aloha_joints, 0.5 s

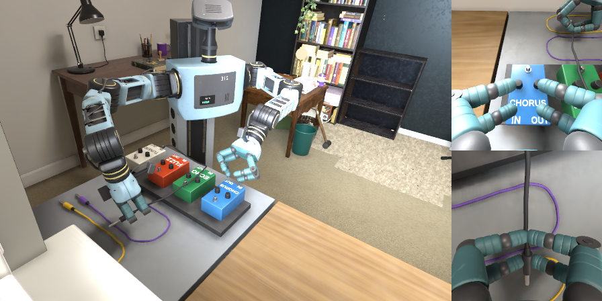R joints 109 59 -116 56 115 -85 -14, 549 -469 784, 7 20 -98, 99 12 10, 0, tips 19 -5 108, 19 6 108, -19 12 108, -19 -11 108. L joints 91 -2 -87 59 -84 40 -99, 590 -214 849, 32 -73 -60, -92 -40 0, 23, tips 19 20 109, 19 -20 109, -19 -20 109, -19 20 109. Torso joints 474. Base. Camera 1135 -583 1324, -73 47 -50, 51 86 6
[1.584, -0.028, -1.517, 1.031, -1.464, 0.701, -1.732, 0.21, 0.019, 0.020, 0.109, 0.019, -0.020, 0.109, -0.019, -0.020, 0.109, -0.019, 0.020, 0.109, 1.910, 1.021, -2.024, 0.975, 2.013, -1.481, -0.238, 0.00, 0.019, -0.005, 0.108, 0.019, 0.006, 0.108, -0.019, 0.012, 0.108, -0.019, -0.011, 0.108, 0.474, 0.000, 0.000, 0.000]

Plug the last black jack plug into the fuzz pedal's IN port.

[1.587, -0.026, -1.516, 1.035, -1.464, 0.702, -1.729, 0.21, 0.019, 0.020, 0.109, 0.019, -0.020, 0.109, -0.019, -0.020, 0.110, -0.019, 0.021, 0.110, 2.130, 1.135, -2.069, 1.275, 1.886, -1.484, -0.065, 0.00, 0.019, 0.008, 0.097, 0.019, -0.013, 0.090, -0.019, -0.008, 0.089, -0.019, 0.008, 0.090, 0.473, 0.000, 0.000, 0.000]
